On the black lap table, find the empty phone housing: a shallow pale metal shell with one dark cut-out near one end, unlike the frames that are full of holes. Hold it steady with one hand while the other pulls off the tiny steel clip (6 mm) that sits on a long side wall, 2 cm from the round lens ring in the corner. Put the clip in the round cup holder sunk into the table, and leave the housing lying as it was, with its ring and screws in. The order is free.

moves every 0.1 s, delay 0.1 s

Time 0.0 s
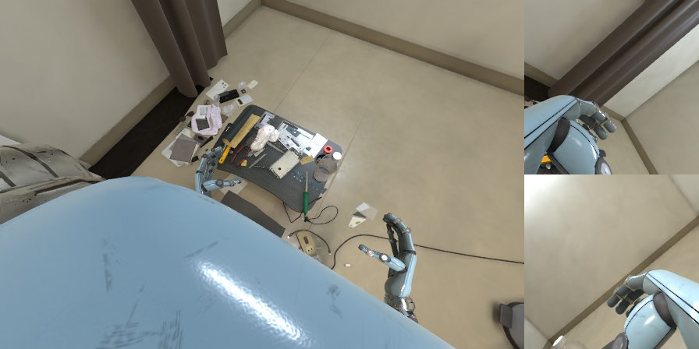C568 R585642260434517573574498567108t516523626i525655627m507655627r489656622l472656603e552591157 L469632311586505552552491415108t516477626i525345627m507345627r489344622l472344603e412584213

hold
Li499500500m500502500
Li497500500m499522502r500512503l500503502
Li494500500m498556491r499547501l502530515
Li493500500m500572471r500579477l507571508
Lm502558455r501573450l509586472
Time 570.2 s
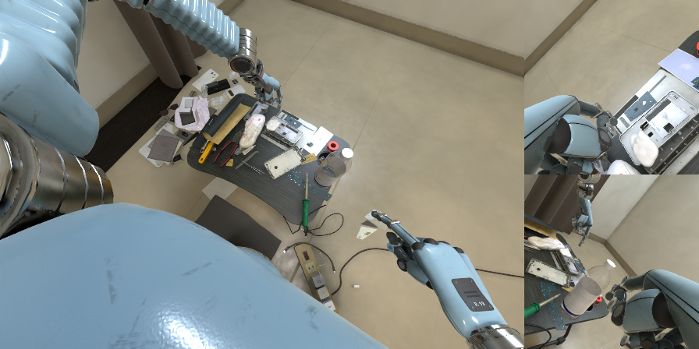C568 R567608248500600508493492599000t534619586i532667627m506563569r491558562l479558556e595510162 L497629366473592471439460431000t534381586i532333627m506438569r491442563l479442557e436522333

L484478468506505493500
L483481463506505493500
L482486461506505494500
L481491459505504494500
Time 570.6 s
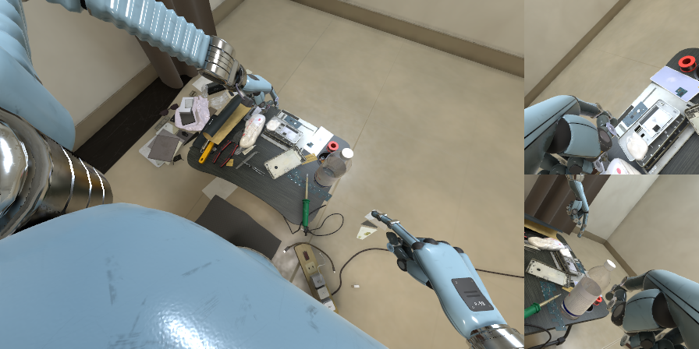C568 R567608248500600508493492599000t534619586i532667627m506563569r491558562l479558556e595510162 L491621353481597482431474433000t534381586i532333627m506438569r491442563l479442557e418519326

L482495458504504494500
L482498458504504495500
L483500458504503496500
L486501464503502496500
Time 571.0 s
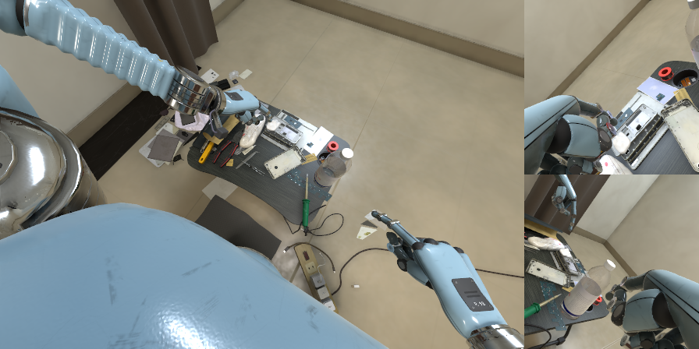C568 R568608248500600508493492599000t534619586i532667627m506563569r491558562l479558556e595510162 L484618336488599491425485435000t534381586i532333627m506438569r491442563l479442557e404519317

L489501472502502497500
L491502479501502498500
L494502485
L497501492
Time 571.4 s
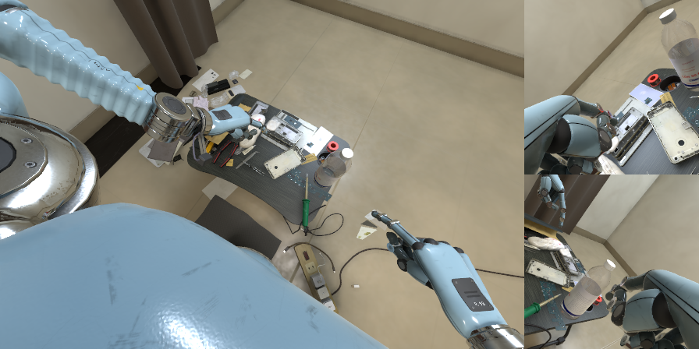C568 R567608248500600508493492599000t534619586i532667627m506563569r491558562l479558556e595510162 L480619325493600495423491437000t534381586i532333627m506438569r491442563l479442557e399519313

hold
hold
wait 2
L500501499
L504507494501500499500
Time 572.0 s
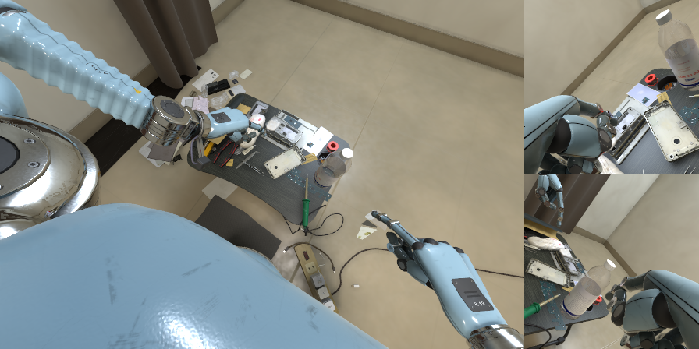C568 R567608248500600508493492599000t534619586i532667627m506563569r491558562l479558556e595510162 L479619323492600494423491437000t534381586i532333627m506438569r491442563l479442557e398519312

L508513487e513516514
L511520482501500498500e519524519
L513525480502500498500
L512531480502500498500
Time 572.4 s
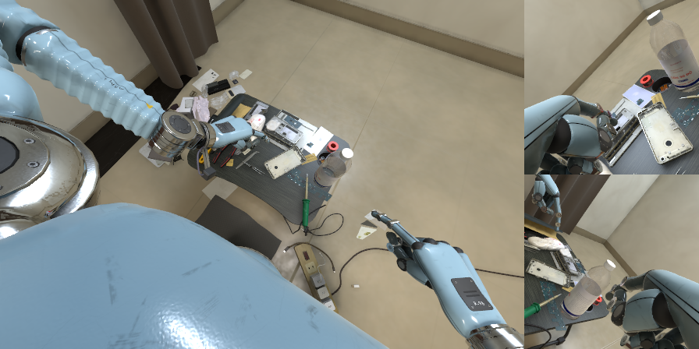C568 R569602246500600508493492599000t534619586i532667627m506563569r491558562l479558556e596505160 L485619317494600496423493437000t534381586i532333627m506438569r491442563l479442557e405519316

L511532482503500497500
L509534484503500497500
L506535487502500497500
L503537490503501496500e513537497
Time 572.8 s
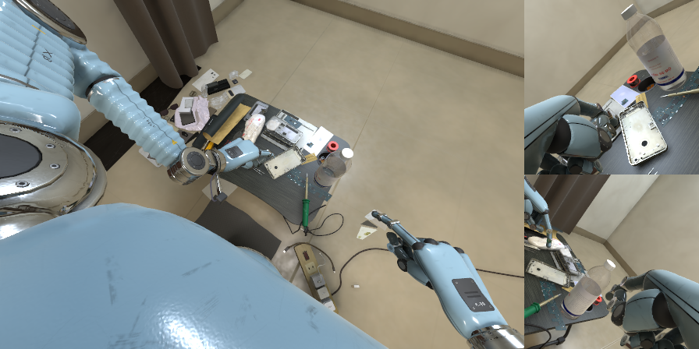C568 R567608248500600508493492599000t534619586i532667627m506563569r491558562l479558556e594510162 L488638311498600500423498436000t534381586i532333627m506438569r491442563l479442557e412544322

L501537494503501496500e512534495
L500531497502500497500e508528494
L499524499502500497500e505522494
L498518500502500498500e504515495
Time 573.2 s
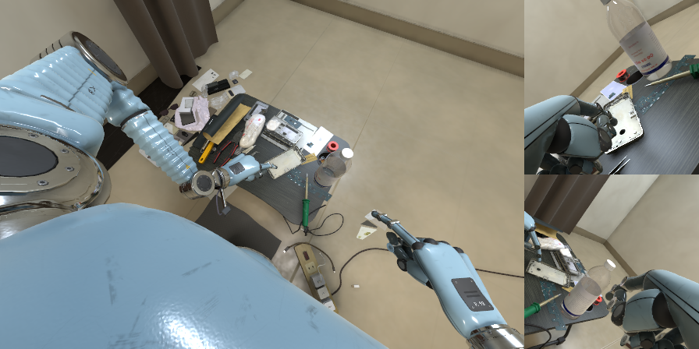C568 R567608248500600508493492599000t534619586i532667627m506563569r491558562l479558556e595510162 L489654308504600503422505437000t534381586i532333627m506438569r491442563l479442557e417559320

L498513500501500499500
L498509500
L497506499
L496503498
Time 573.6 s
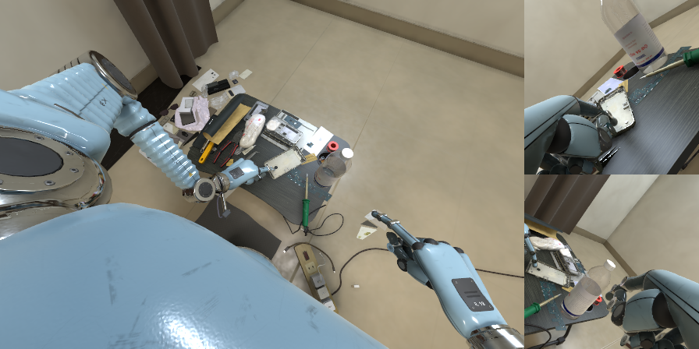C568 R567608248500600508493492599000t534619586i532667627m506563569r491558562l479558556e595510162 L488660308506600505423508437000t534381586i532333627m506438569r491442563l479442557e418564319

L495501498
L494501497
L494500496
L495500497
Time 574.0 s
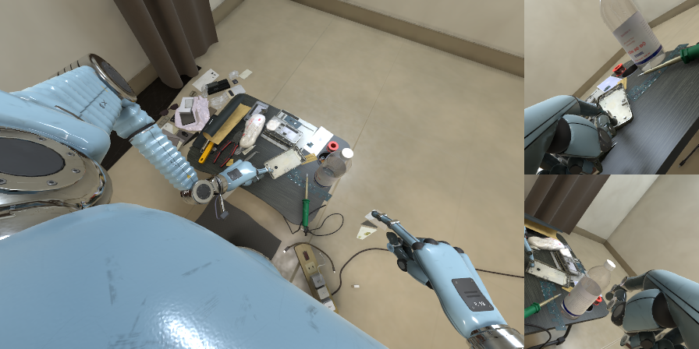C568 R567608248500600508493492599000t534619586i532667627m506563569r491558562l479558556e595510162 L486661307506600505423508437000t534381586i532333627m506438569r491442563l479442557e417564318

L495500497
hold
hold
L504499501
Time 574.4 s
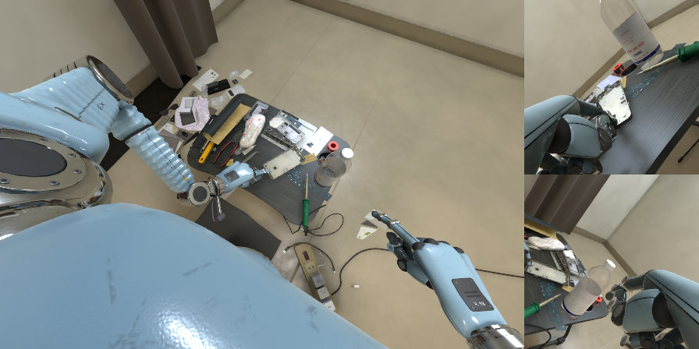C568 R567608248500600508493492599000t534619586i532667627m506563569r491558562l479558556e595510162 L484661306506600505423508437000t534381586i532333627m506438569r491442563l479442557e416564317

L509497501
L514497500
L517498499
L514500498e512507502
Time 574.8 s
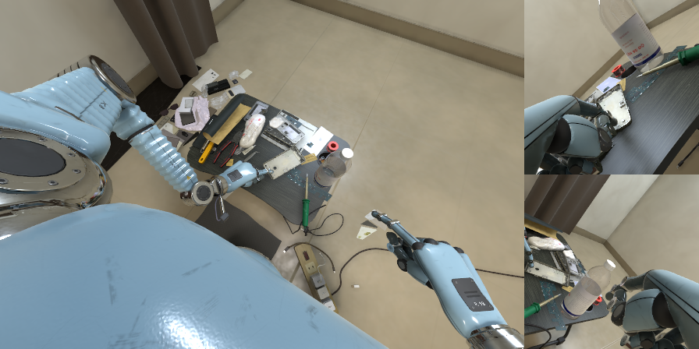C568 R567608248500600508493492599000t534619586i532667627m506563569r491558562l479558556e595510162 L488661306506600505423508437000t534381586i532333627m506438569r491442563l479442557e417565318

L510503496
L506503496
L504502496
L503501495
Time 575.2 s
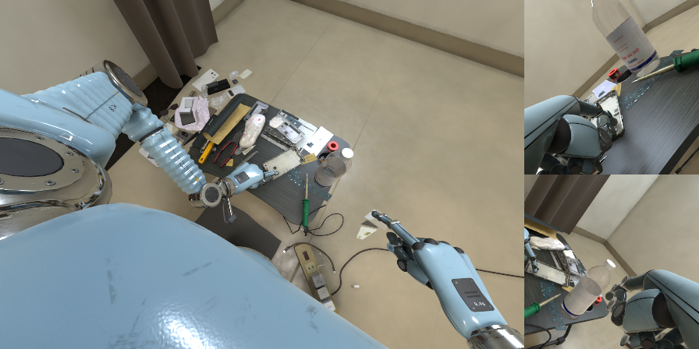C568 R567608248500600508493492599000t534619586i532667627m506563569r491558562l479558556e595510162 L493661305506600505423508437000t534381586i532333627m506438569r491442563l479442557e421568318

L503501494
L503500494
L503500495
L501500497
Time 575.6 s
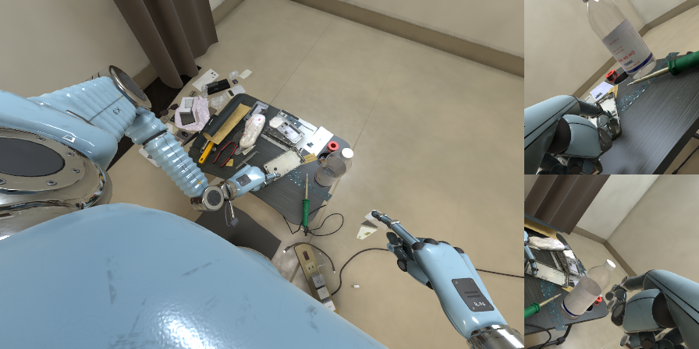C568 R567608248500600508493492599000t534619586i532667627m506563569r491558562l479558556e595510162 L494662303506600505423508437000t534381586i531333627m506438569r491442563l479442557e422570317

L500499499
L499497501
L498494503
L497486505
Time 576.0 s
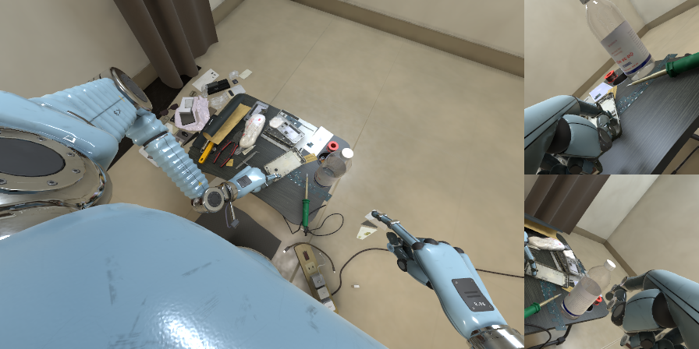C568 R567608248500600508493492599000t534619586i532667627m506563569r491558562l479558556e595510162 L494661302506600505423508437000t534381586i531333627m506438569r491442563l479442557e422570317

L498480505e495485506
L499486503e498490504
Le500497501
hold
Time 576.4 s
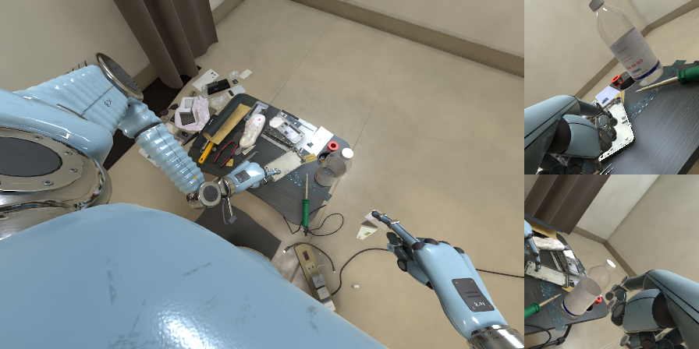C568 R567608248500600508493492599000t534619586i532667627m506563569r491558562l479558556e594510162 L493655304506600505423508437000t534381586i531333627m506438569r491442563l479442557e420565319

L500500500
hold
hold
hold
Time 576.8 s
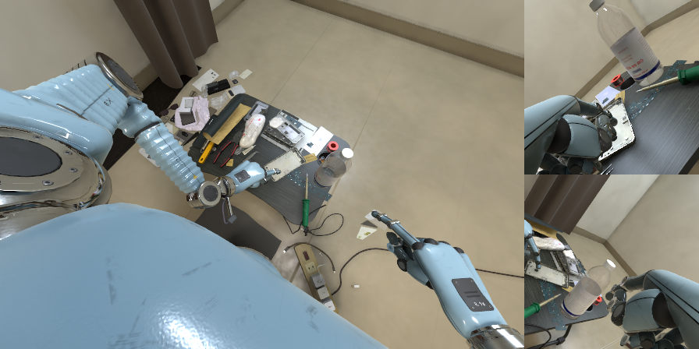C568 R567608248500600508493492599000t534619586i532667627m506563569r491558562l479558556e595510162 L493655304506600505423508437000t534381586i531333627m506438569r491442563l479442557e420565319

hold
hold
L500498500
L499488501
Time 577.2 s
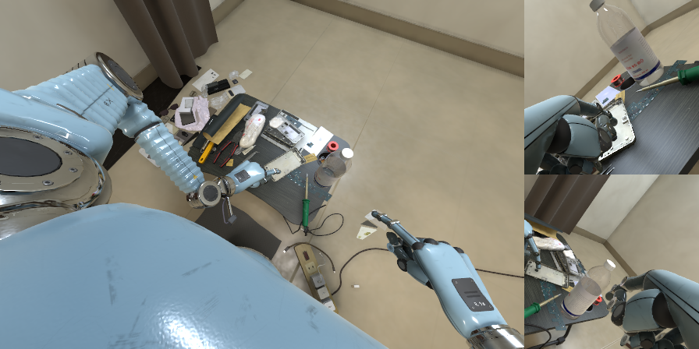C568 R567608248500600508493492599000t534619586i532667627m506563569r491558562l479558556e595510162 L493655304506600505423508437000t534381586i531333627m506438569r491442563l479442557e420565319

L497476503499500502500
L493465506498500503500e489467508
L490458509497500504500e485456508
L487458512496500504500e480450503
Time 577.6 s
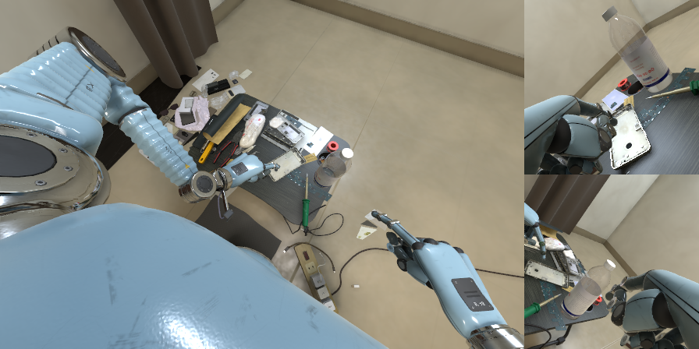C568 R567608248500600508493492599000t534619586i532667627m506563569r491558562l479558556e595510162 L491644306503600503422504437000t534381586i531333627m506438569r491442563l479442557e417556321

L484462514496500504500
L486473512
L490484509499500501500
L492489508499500501500
